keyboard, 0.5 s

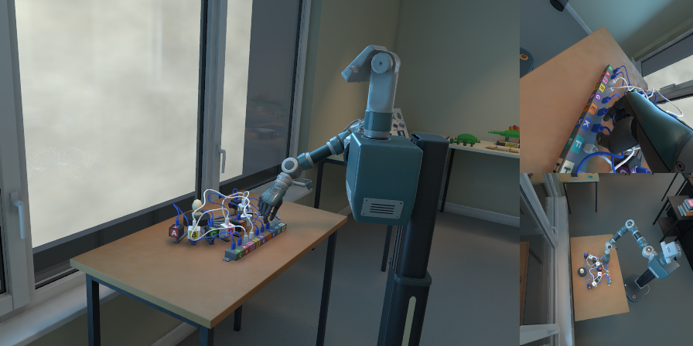R 79 643 1675, -16 98 12, -58 1 -82, 13, tips 15 27 124, 15 67 126, 6 43 74, -10 40 66, -21 39 60. Base. Camera 714, 2 26 96, 100 -7 0

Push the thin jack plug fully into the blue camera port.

> a2 w3 x8 thumb 0 4 0 index 2 -8 -1
